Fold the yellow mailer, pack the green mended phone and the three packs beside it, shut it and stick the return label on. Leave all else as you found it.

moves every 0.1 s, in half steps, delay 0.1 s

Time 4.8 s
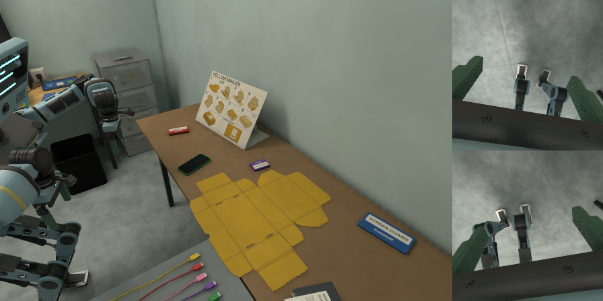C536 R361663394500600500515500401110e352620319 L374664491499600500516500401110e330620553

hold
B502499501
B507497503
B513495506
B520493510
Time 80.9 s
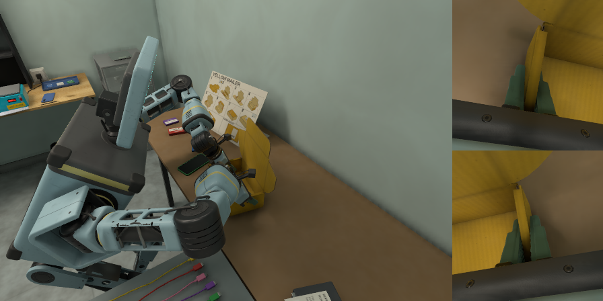C536 R518687426559578519532499405009e479617343 L499691480556581519533500405009e444620537

R502516499501500502508
R502522499
R500534500
R500542500e507518506
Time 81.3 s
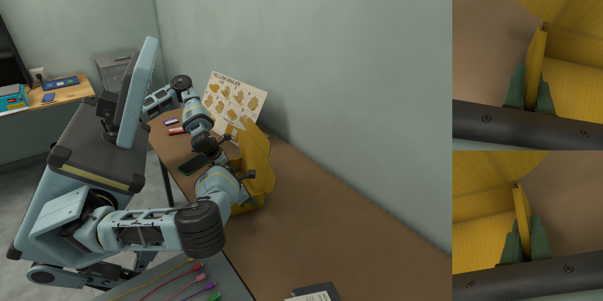C536 R518688425559578519531499405010e479618343 L499691480556581519532500405009e444620537

R497544499e506518504
R496542500
R497540499
R497538499
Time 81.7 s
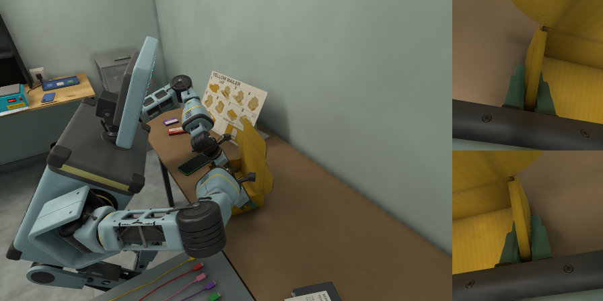C536 R518692425558580518531499405010e480619345 L499691480556580519533500405009e444620537

hold
hold
hold
R499528498503498496520 L506492499502502495521
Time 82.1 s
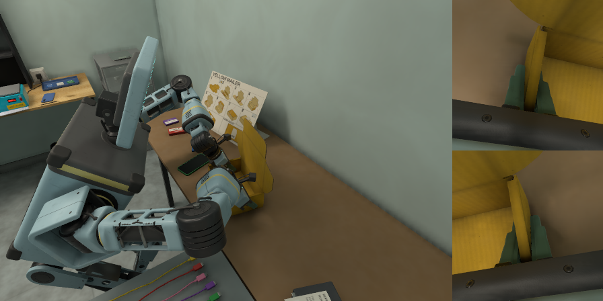C536 R518692425557580518531499405010e480619345 L499691480556580519533500405009e444620537

R499516498503496496500 L505480497
R499488498506484493500 L504454498
R497452495510468489500e477484442 L496434502
R499414494516454486500 L486418504498498501500
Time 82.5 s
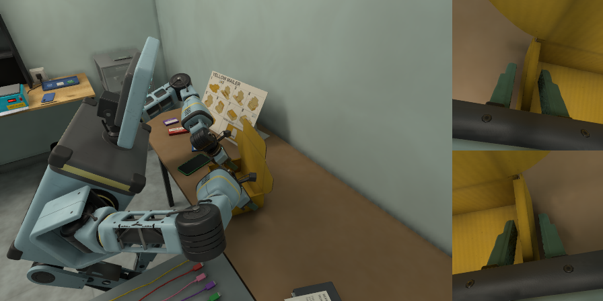C536 R517690426555580525539501408030e479619342 L500685480558579519532500405030e443618537

R498398490515446491530e455490404 L477416507496494506500e473474522
R496412478514448491500e453506405 L464438517492488512500e474498530
R498432463512454492500 L452466529490484516500e473516537
R498446457513456494500 L445482532487482519500e469516539
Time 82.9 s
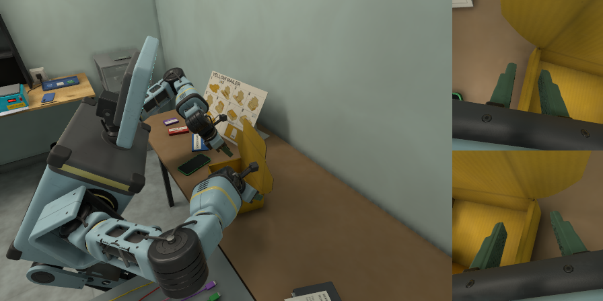C536 R516671422546572552571506429060e470616323 L493669482552583519537498407030e437613542

R495454447513460494500e456544425 L438494533486482522500
R495466438511462495500e459570426 L436504534487480524500
R498474435509460496500e467576443 L434510533485478525540
R510476447508456494500e484572470 L429520527481476526540
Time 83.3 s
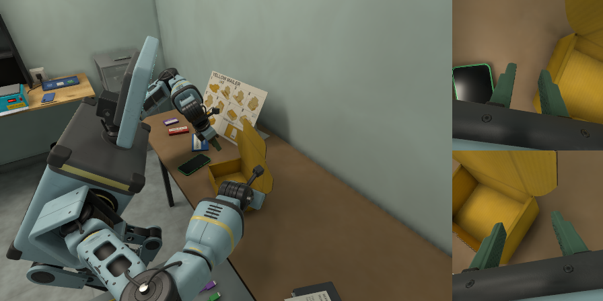C536 R515662410530566569588508454060e461625307 L480668490535592516551496414030e430615550

R520478458510452493500e500562491 L422530523480476529540
R536484479513452494500e529546524 L426538517482476528540
R555492505513454494500 L433542507484478527540
R566500524510456493500 L439544502485480525533
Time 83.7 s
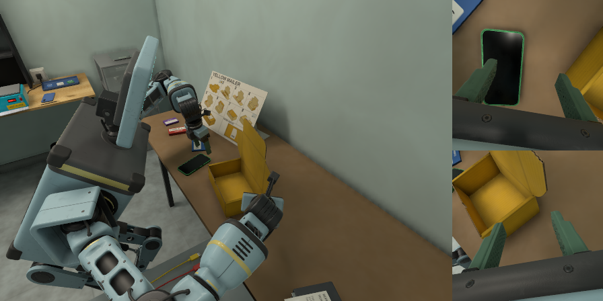C536 R521657402506559581599507488060e461637305 L464674494514599508566496425084e421620557

R561502527508462494500 L456532501491486518500
R551500525507470497500 L474518501493492510500
R548500522507474497500 L482512500496494506500
R547502520506476495500 L485512500496494506500
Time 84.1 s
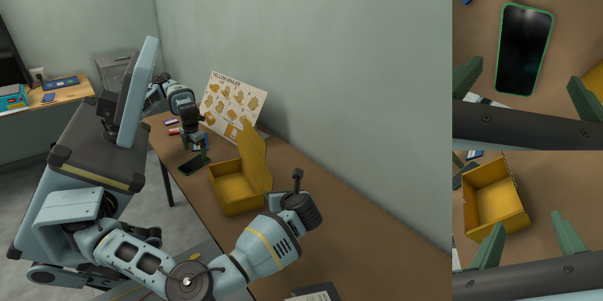C536 R533657407485553583599504515060e474642323 L455680494503600501573499431110e417624561

R542504518505478496500 L489508501
R536502516503482496500
R526502512502486499500
R514502507
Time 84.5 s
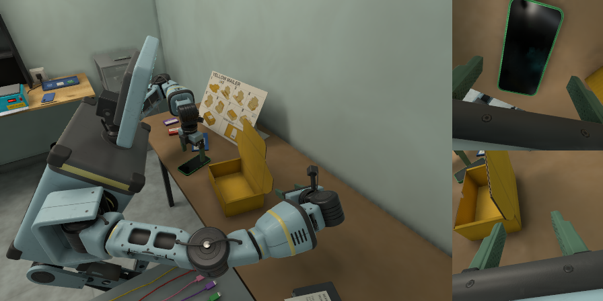C536 R542657411473550582595500531060e483641344 L453682494500600500574500433110e416625562

R505500502499500498500
hold
R500500500500500500500
hold
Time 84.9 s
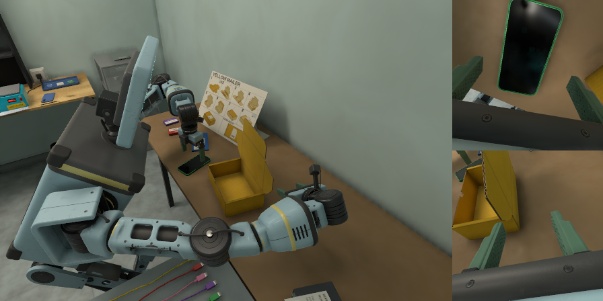C536 R543657412472550582594500533060e484639350 L453682494500600500574500433110e416625561

hold
L500524500
L499548503
L500558504
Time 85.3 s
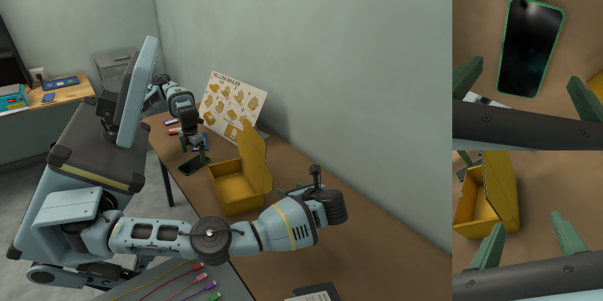C536 R543657412471550582594500533060e484639351 L453685494500600500574500433110e416626562

L499554503500502500500
L498542501e504510500
L500528500e502504499
L500514500
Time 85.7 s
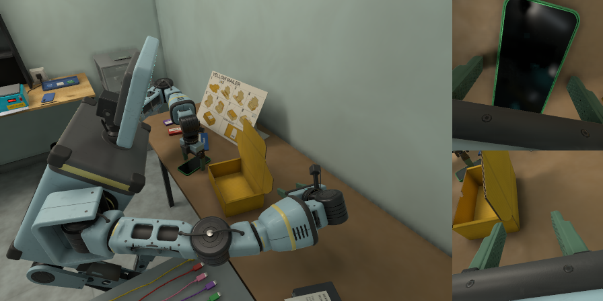C536 R543658412471550582594500533060e484640350 L453696495500600500574500432110e417631562

L500506500
L500506500498500501460
L500504500498500501460
L500504500499500498460
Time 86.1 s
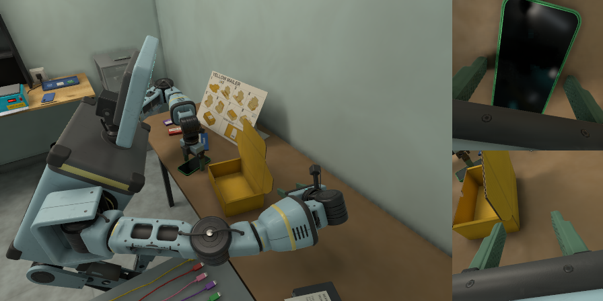C536 R543657412471550582594500533060e484639351 L453696495499600500573501432093e418631562

L500504500499500498460
L500504500499498498490
L500504500499498498490
L500504500499500498490
hold
